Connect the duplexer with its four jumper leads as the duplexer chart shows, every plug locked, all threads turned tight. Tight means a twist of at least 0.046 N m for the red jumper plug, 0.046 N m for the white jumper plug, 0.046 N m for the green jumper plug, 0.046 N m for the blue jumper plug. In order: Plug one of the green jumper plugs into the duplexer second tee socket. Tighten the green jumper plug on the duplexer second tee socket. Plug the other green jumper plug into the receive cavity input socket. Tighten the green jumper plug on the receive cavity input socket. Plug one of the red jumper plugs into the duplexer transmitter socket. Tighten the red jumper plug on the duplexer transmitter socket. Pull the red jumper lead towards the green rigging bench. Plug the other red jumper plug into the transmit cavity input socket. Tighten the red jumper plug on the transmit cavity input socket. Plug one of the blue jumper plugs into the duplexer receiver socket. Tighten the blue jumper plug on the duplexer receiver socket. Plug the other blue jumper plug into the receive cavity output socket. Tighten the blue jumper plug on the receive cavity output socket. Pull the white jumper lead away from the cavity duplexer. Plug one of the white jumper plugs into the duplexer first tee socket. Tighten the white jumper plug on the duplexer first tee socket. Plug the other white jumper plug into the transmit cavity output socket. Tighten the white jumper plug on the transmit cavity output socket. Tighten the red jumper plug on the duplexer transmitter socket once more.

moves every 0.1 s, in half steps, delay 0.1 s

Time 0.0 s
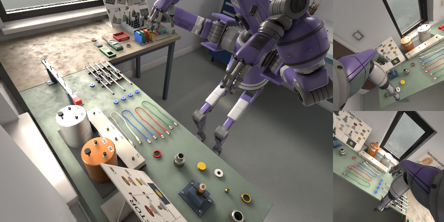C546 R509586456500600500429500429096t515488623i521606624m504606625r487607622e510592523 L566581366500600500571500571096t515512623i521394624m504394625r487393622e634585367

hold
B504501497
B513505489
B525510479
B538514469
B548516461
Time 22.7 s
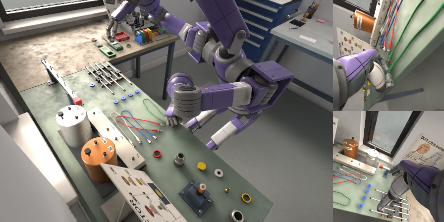C546 R467600453508599489418500443096t515488623i521606624m504606625r487607622e504600526 L535677394537586465569500573001t517466606i518442608m507457567r490459559e534602360

L460476484520486524500t501492496i502509495m500500497e520426471
Re498502498 L450484483520482522500t501494497i502508496m500500497r500499498e522444469
L446486482518482522500m500499498
L446488482516482523500t501493496i502508495r500499499
L448494482514480523500i501508495m500499499r500499499
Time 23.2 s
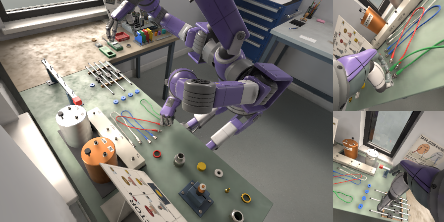C546 R467599453508599489418500443096t515488623i521606624m504606625r487607622e504601525 L524672391522596484559500581001t518466606i519442608m507456564r490458556e539591353

L444492482514480525500t500493497m500499499
L444492482512482525500
L444490482512482525500e515512476
L444490482512480525500
L442492481511480527500
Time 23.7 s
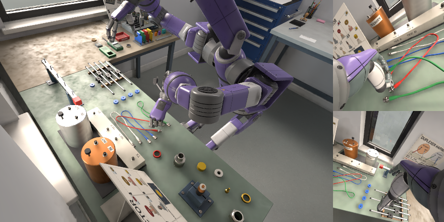C546 R467599453508599489418500443096t515488623i521606624m504606625r487607622e504600526 L506669386499600501541500591002t518466606i519443608m507455562r490457555e543593344

L444494482509480528500t501493497
L442490481509480530500
L442490481507480528500t501491496i501510494
L442490481505480527500t501493497i501508495e495506505
L440490483505480529500e492506509
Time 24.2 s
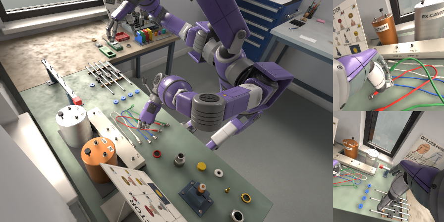C546 R467600453508599489418500443096t515488623i521606624m504606625r487607622e504600526 L491667382475597506525500597002t518466606i518443608m507455562r490457555e544596343

L440490483504480531500e493514507
L440492483504480531500e493536503
L441492481502480531500t501492496i502509495e493554503
L442492481501480529500t501490495i502510494e493558507
L452492485500482524500t501488494i502512493e492552511
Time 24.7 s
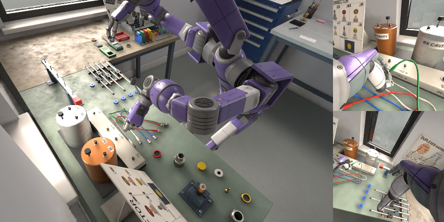C546 R467600453508599489418500443096t515488623i521606624m504606625r487607622e504601526 L473664377448586503505500600002t518466606i518443608m507455562r490457555e542603344

L463494489498486520500t502486493i503513491e494544511
L479496494498492512500t501485492i503515490e497526508
L491500496499496506500t501487493i503513491
L496500499t501490495i502510494r500499500
L498500500500500502500t500494497i501507496
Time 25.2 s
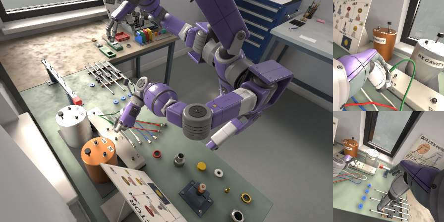C546 R467600453508599489418500443096t515488623i521606624m504606625r487607622e504601526 L464662374436577496494500600002t518466606i519443608m507455562r490457555e540613347

hold
hold
hold
L484500499500502512500e502518500
L468502498500502522500e504536503
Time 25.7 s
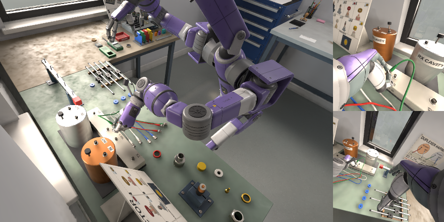C546 R467600453508599489418500443096t515488623i521606624m504606625r487607622e504601526 L463662374435576496494500600002t518466606i518443608m507455562r490456555e541614347

L464510495500500522500t501493497i502508495e503544507
L468512496498500520500t501491496i502510494e502544509
L480512498498500512500t501489495i502511493e502534509
L490512500499500506500t501487494i502513492e503524505
L498510500t501488494i502512492e504520503
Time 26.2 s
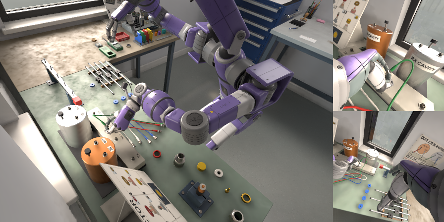C546 R467600453508599489418500443096t515488623i521606624m504606625r487607622e504601526 L455664373424565496495500600002t518466606i518443608m507455562r490456555e541624349

L502510500t501493497i502508495e504520501
L504506501t501494497i498507495e506516499
L508502501e507514497
L508498499501500496500t502494497e504512499
L510500502502500490500t502492496i501509495e502510500
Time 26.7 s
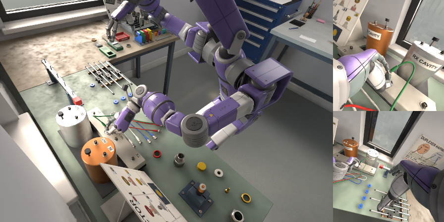C546 R467600453508599489418500443096t515488623i521606624m504606625r487607622e504601526 L455666373423564496495500600002t517466606i519443608m507455562r490456555e542628349

L510500502503500486500t501490495i502510494
L511500504501500486500t500488493i502512492
L509500504501500486500t500486492i502514491
L510500502500500488500t500484490i501515489
Li500516488
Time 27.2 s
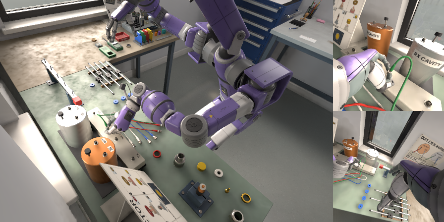C546 R466600453508599489418500443096t515488623i521606624m504606625r487607622e504601526 L457666373431572496495500600002t520466607i522443608m507455562r490456555e542628349

Lt501482489i502518488
hold
hold
hold
L504502503496500499500t499483490i503515490
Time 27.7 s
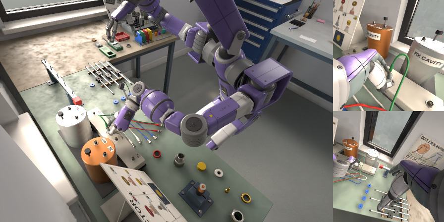C546 R466600453508599489418500443096t515488623i521606624m504606625r487607622e504601526 L457666373433574496494500600003t521467608i518443608m507455562r490456555e542628349

L499502504492500499500t498486492i503513492
L499504504t498488493i502511493
L502508502t499490494i502510494
L502508500t500491496i502509495
L502506502t500492496i502508495
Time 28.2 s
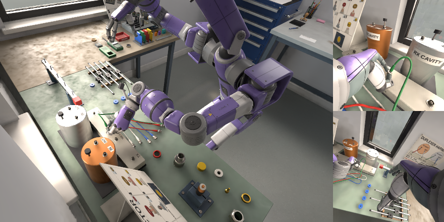C546 R467600453508599489418500443096t515488623i521606624m504606625r487607622e504601525 L457667373433574494494504600002t518466607i519443608m507455562r490456555e541628351

L502504502t500493496
Lt500496498i500505497
L500502502t500495498i500506497m500500501r500501501
Li501506496
Lt500495497i501507496
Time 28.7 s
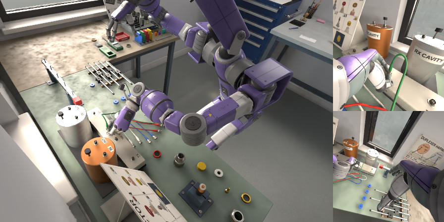C546 R467600453508599489418500443096t515488623i521606624m504606625r487607622e504601526 L457668373433574494494504600002t518466607i518443608m507455563r490457556e541629351

hold
L500500502500500498500t501493497i502508496
L500500502501502486500t501488494i503513492m500501501r500500501
L498498500501506474500t502483490i504517488
L498498498498532467500r500499500e504470480
L496498497498560465500t501484492i503516490m500499499r500500499
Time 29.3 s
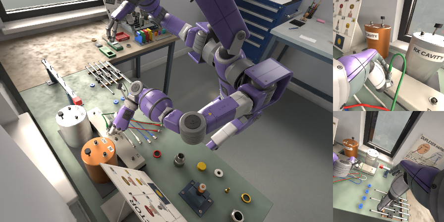C546 R467600453508599489418500443096t515488623i521606624m504606625r487607622e504601526 L458668373443582497500504600001t518466607i518443608m507456564r490457557e541625350

L497498495496574465500t501486493i503515491
L496498497492576466500t500491496i502511494m500499498r500500499e522466459
L496498499486576467500t500492496i501510494
L496498501483574470500
L496500501489574484500t501491495i502511493e517480477
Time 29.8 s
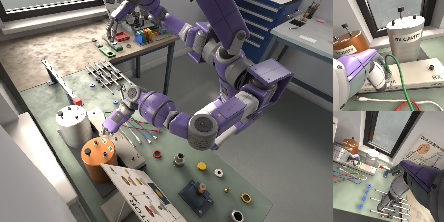C546 R467600453508599489418500443096t515488623i521606624m504606625r487607622e504601526 L458668373475595516558501581002t517465607i518443608m507455562r490457556e546618340

L496500501497574495500t502489494i503513492m500500501
L498502502498576500500t502487493i503514491
L497502504500574500500t503486492i504516490
L499502504500574500500t503484492i504517489
L499502506500574500500t503483491i504518488
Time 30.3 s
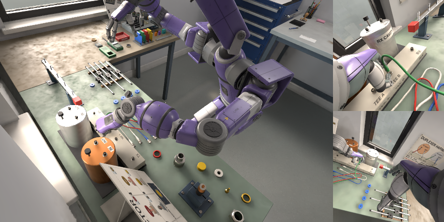C546 R467600453508599489418500443096t515488623i521606624m504606625r487607622e504601526 L457668372496598520597499524002t517465607i518443608m507455563r490457556e551616334

L499502506500572500500
L499502506500574500500
L499502508500576500500
L500502512500572500500
L504502513500544498500
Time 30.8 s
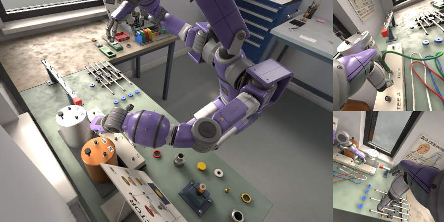C546 R467600453508599489418500443096t515488623i521606624m504606625r487607622e504601526 L456668372509598519590500456001t519464607i518442609m507455563r490457556e546620340

hold
hold
hold
L502498502500500500500
hold
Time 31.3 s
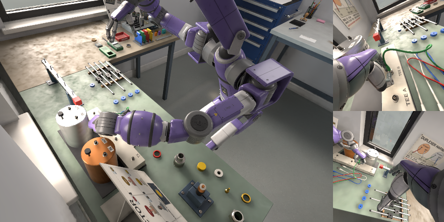C546 R467600453508599489418500443096t515488623i521606624m504606625r487607622e504601526 L456668372511598517581501441001t520464607i518443609m507455563r490457556e542620347

hold
hold
L500500500500500500500t499484490i504518487
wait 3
L502500502t499489493i503513492
L505500507498502498500t500497498i501504498
L510502512499504496500t500501500i500499500
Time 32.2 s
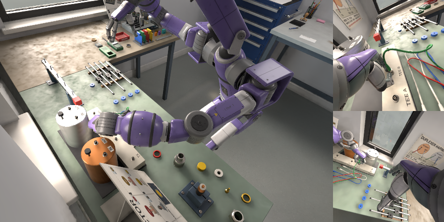C546 R467600453508599489418500443096t515488623i521606624m504606625r487607622e504601526 L456668372511598517581501441000t520464607i518444609m507455563r490457556e542620346

L510502514t500502500i500499500
Lt501503501i500498500
Lt501503500i500498499
Lt500505499i499494499m500501502r500501502
Lt498506499i499493499m500502506r500501505
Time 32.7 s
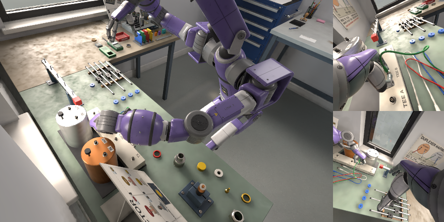C546 R467600453508599489418500443096t515488623i521606624m504606625r487607622e504601526 L457668373513598516580500440005t520468608i518440609m507455563r490457556e542620347

L500500498t498503499i499496499m500502507r500501505
Lt498499500i500499500m500501507r500501505
L500500500500494500500t499498500i500501500m499500505r500501505
L502500500500468500500m499500504r500501504
L504500501500442500500r500501503
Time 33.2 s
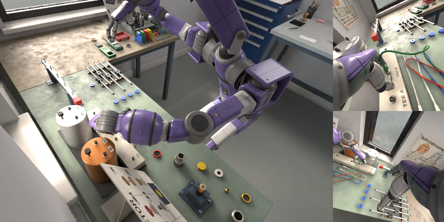C546 R467600453508599489418500443096t515488623i521606624m504606625r487607622e504601526 L457668373513598516581500441010t518471607i517435608m507457572r490459563e542620346

L504498501500432500500r500501502
L502498502502432500500e531478463
L502500500502432500500
L502500500502436500500
L500498500502464502500
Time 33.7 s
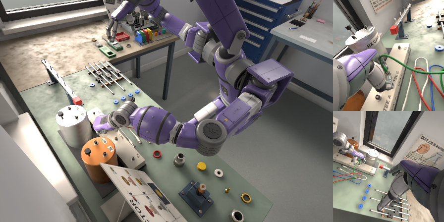C546 R467600453508599489418500443096t515488623i521606624m504606625r487607622e504601526 L457668373501598521600499498009t518471607i517435608m506457574r490460566e551617334

L500500500500488502500
hold
L500500500
Lt500497500i500503500
L500500500500500498500t500495500i501505500
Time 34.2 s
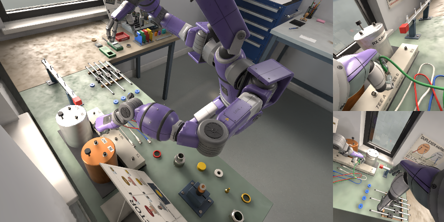C546 R467600453508599489418500443096t515488623i521606624m504606625r487607622e504601526 L457668374497598521599500514009t518471607i517435608m506457574r490460566e551616334

Li501505500
Li501505500
Li500505500
Lt500500498i500503498
L500502500500508500500t501493495i502509494m500499498r500500497
L500502500500532498500t502487492i503514491m501500497
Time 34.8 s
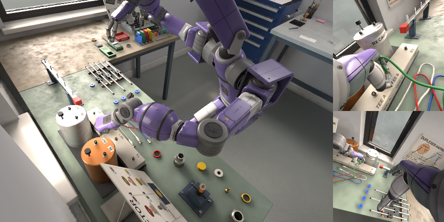C546 R467600453508599489418500443096t515488623i521606624m504606625r487607622e504601526 L457668374498598521599500514003t517467606i518441608m506457574r490460566e551616334

L498502502500556498500t502486492i503514491r500500497
L498502502500568500500t501485492i503516491m500500497r500500497
L500502502500570500500m500500497
L499502504500570500500m500500497r500500497
L499504504500564502500t497487492i503515492m500500497r500499497
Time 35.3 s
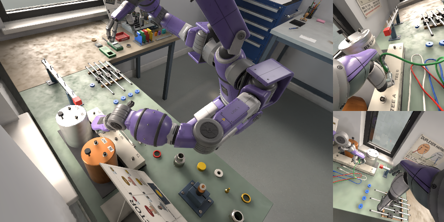C546 R467600453508599489418500443096t515488623i521606624m504606625r487607622e504601526 L457668373508598519594499466002t521465606i518441608m506457569r490460561e548619338

L499504504500540502500t497486491i503516491m500500497
L500502500t497485491m500500497r500499497
L500502498m500500497
Lm500499498r500499498
Lt500491496i501508496m500500501r500500501
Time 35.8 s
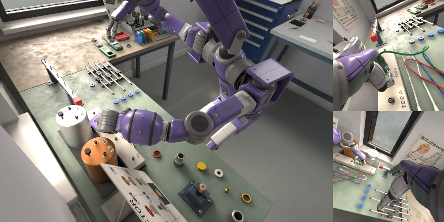C546 R467600453508599489418500443096t515488623i521606624m504606625r487607622e504601526 L457668374513598516580500440001t521465606i520443607m507457565r490459557e542621346

Lt501500499i500499499m500500503r500501503
Lt500503500i499495500m500501504
Lt500503500m500500504r500501503
Lt501502500i498497500r500500502
Lt502501500i499499500m500500502r500500502
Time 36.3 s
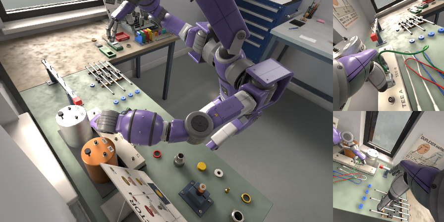C546 R467600453508599489418500443096t515488623i521606624m504606625r487607622e504601526 L457669374513598516580499440005t522468606i519438607m507457569r490460560e542621346

Lm500500502r500500502
Lt501498499i500503499
Lt499493498i501509498
Lt498488496i502513496m500500501r500500501
Lt496489496i502512495
Li502511495m500500501r500500501
